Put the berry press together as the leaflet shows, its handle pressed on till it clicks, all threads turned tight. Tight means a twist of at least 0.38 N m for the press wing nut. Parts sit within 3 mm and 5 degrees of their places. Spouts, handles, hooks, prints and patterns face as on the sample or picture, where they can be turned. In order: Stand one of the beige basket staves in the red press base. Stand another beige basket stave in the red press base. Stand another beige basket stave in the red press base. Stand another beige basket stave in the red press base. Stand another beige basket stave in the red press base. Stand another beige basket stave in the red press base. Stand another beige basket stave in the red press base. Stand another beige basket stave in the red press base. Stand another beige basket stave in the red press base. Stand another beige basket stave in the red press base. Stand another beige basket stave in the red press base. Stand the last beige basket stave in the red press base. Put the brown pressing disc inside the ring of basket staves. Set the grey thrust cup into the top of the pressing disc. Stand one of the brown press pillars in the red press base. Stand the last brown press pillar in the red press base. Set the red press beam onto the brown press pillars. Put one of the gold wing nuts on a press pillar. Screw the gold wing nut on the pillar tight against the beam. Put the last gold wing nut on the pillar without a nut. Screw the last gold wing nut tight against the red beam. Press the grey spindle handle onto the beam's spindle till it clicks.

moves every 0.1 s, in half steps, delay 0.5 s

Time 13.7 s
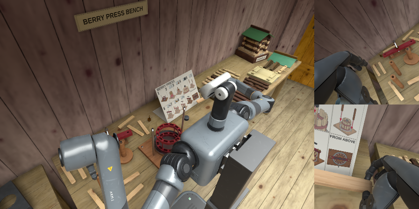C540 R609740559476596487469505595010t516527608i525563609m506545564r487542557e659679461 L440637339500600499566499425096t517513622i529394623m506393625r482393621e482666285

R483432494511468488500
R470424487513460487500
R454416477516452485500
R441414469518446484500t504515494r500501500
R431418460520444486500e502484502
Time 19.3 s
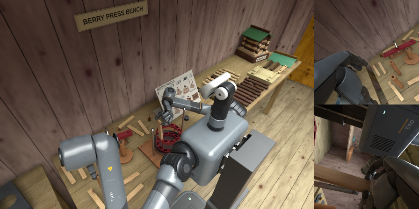C540 R503688433431530435561476424010t517527608i525563609m506545564r486543557e598710477 L440637339500600499566499425096t517513622i529394623m506393625r482393621e482666285

R502490500
hold
hold
R500500500
hold
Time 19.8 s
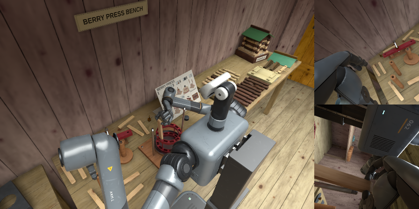C540 R503686433431530435561476424010t517527608i525563609m506545564r486543557e598709478 L440637339500600499566499425096t517513622i529394623m506393625r482393621e482666285

R497504503
R495506505
R494508507
R497508505
R499510504
R500510500
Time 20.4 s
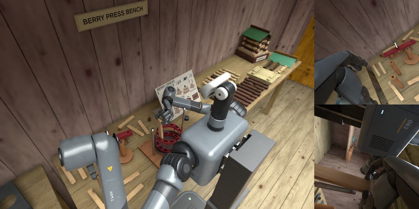C540 R503686433431530435561476424010t517527608i525563609m506545564r486543557e598709478 L440637339500600499566499425096t517513622i529394623m506393625r482393621e482666285

R500500500
hold
hold
hold
hold
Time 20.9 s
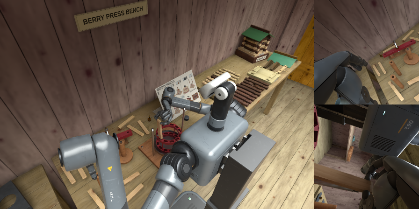C540 R502688434430530434561476424010t516528608i525563609m506545564r486543557e598709478 L440637339500600499566499425096t517513622i529394623m506393625r482393621e482666285

hold
R500492498
R500488498
hold
R502496500
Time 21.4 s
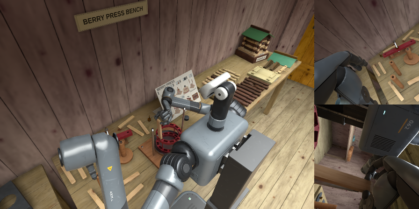C540 R502688434431530435561475424010t517527608i525563609m506545564r486543557e598709478 L440637339500600499566499425096t517513622i529394623m506393625r482393621e482666285

R502498500
hold
hold
R500504502i499485491
R499510504
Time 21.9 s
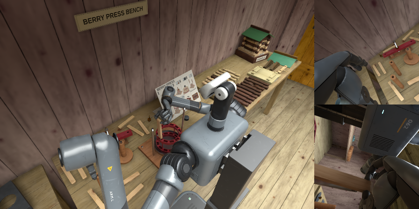C540 R502687434431530435561476424010t517527608i525563609m506545564r486543557e597709478 L440637339500600499566499425096t517513622i529394623m506393625r482393621e482666285

R500512502
R500510500
R502510500
R502512500
R500510500
hold
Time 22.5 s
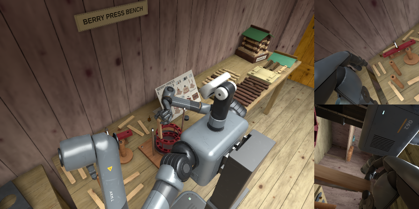C540 R502688435431530435561475424010t517527608i525563609m506545564r486543557e598709478 L440637339500600499566499425096t517513622i529394623m506393625r482393621e482666285

hold
hold
R507506495505496505500
R512514492508492508500
R512522492508492508500
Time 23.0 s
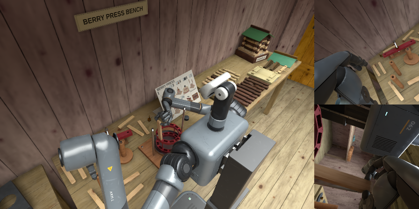C540 R502690435430530435561475424010t517527608i525563609m506545564r486543557e598710477 L440637339500600499566499425096t517513622i529394623m506393625r482393621e482666285

R508530493507494506500
R503540497
R502548498
R502550498
R500548500
R500542500
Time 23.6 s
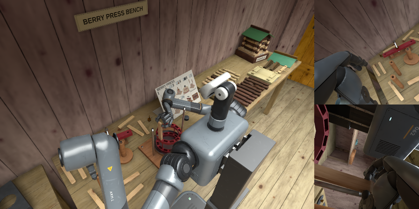C540 R504694433432530433565482426010t517527608i525563609m506545564r486543557e600710477 L440637339500600499566499425096t517513622i529394623m506393625r482393621e482666285

R500536500
R500528500
R500518500
R500510500
hold
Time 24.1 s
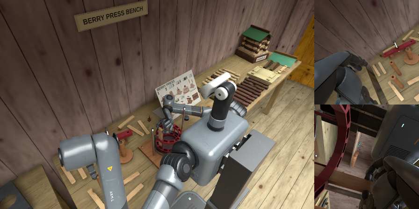C540 R505707433432530433566483427010t517527608i525563609m506545564r486543557e602713474 L440637339500600499566499425096t517513622i529394623m506393625r482393621e482666285

hold
hold
R502506500
R502514500
R500518500
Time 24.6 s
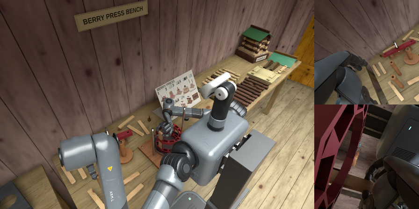C540 R505712433432530433566483427010t517527608i525563609m506545564r486543557e603714473 L440637339500600499566499425096t517513622i529394623m506393625r482393621e482666285

R500516500t503511496i499488493
Rt501504499i500496498
Rt500499500i500501500
R500500500t500498500i500501500
Rt500498500i500502500
Rt500497500i500502500
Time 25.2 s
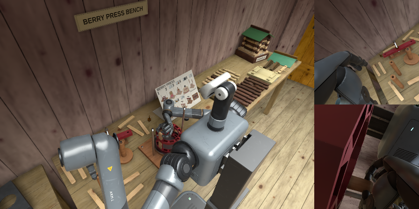C540 R505715433432530433566483427010t517527608i525563609m506545564r486543557e603714472 L440637339500600499566499425096t517513622i529394623m506393625r482393621e482666285

Rt500496500i500503500
Rt500498500i500503500m500500501r500500501
Rt500501500m500499505r500499505
Rm500500506r500497506
Rm500500506r500498507
Rm500500505
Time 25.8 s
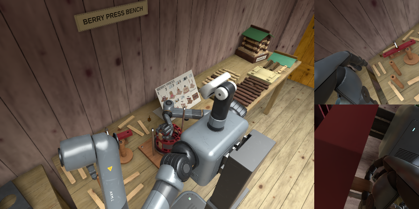C540 R505716433432530433566483427015t517524608i526566609m506545564r486543557e603714472 L440637339500600499566499425096t517513622i529394623m506393625r482393621e482666285

Rm500499505r500500503
R500496500
R500476500r500500501
R500450500t500497500i500503500e495496505
R500418500t500496500i500504500
